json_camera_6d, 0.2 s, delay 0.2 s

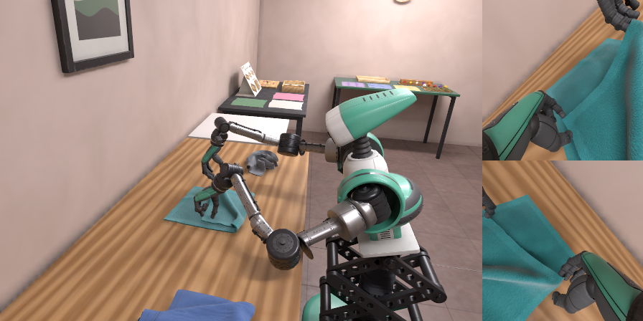R -103 63 1526, 37 86 34, -93 34 15, 30, tips 15 24 124, 21 69 126, 4 69 125, -12 70 121, -27 72 109. L -126 200 1324, 0 93 37, 95 12 -30, 15, tips 15 -26 124, 15 -67 125, 6 -44 75, -10 -40 66, -21 -39 60. Base. Camera 1540, 3 -92 -39
{"right": {"position": [-0.103, 0.063, 1.526], "rotation": [-0.014, 0.375, -0.927, -0.929, 0.339, 0.151], "gripper": 0.030, "thumb": [0.015, 0.024, 0.124], "index": [0.021, 0.069, 0.126], "middle": [0.004, 0.069, 0.125], "ring": [-0.012, 0.070, 0.121], "little": [-0.027, 0.072, 0.109]}, "left": {"position": [-0.126, 0.200, 1.324], "rotation": [0.321, -0.346, 0.881, 0.947, 0.118, -0.298], "gripper": 0.015, "thumb": [0.015, -0.026, 0.124], "index": [0.015, -0.067, 0.125], "middle": [0.006, -0.044, 0.075], "ring": [-0.010, -0.040, 0.066], "little": [-0.021, -0.039, 0.060]}, "base": [0.000, 0.000, 0.000]}

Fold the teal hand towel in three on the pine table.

{"right": {"position": [-0.103, 0.063, 1.526], "rotation": [-0.014, 0.376, -0.927, -0.929, 0.339, 0.151], "gripper": 0.031, "thumb": [0.015, 0.023, 0.124], "index": [0.020, 0.068, 0.126], "middle": [0.005, 0.070, 0.125], "ring": [-0.013, 0.070, 0.121], "little": [-0.027, 0.072, 0.109]}, "left": {"position": [-0.124, 0.209, 1.326], "rotation": [0.305, -0.349, 0.886, 0.952, 0.140, -0.272], "gripper": 0.015, "thumb": [0.015, -0.025, 0.124], "index": [0.015, -0.068, 0.125], "middle": [0.006, -0.044, 0.075], "ring": [-0.010, -0.040, 0.066], "little": [-0.021, -0.039, 0.060]}, "base": [0.000, 0.000, 0.000]}
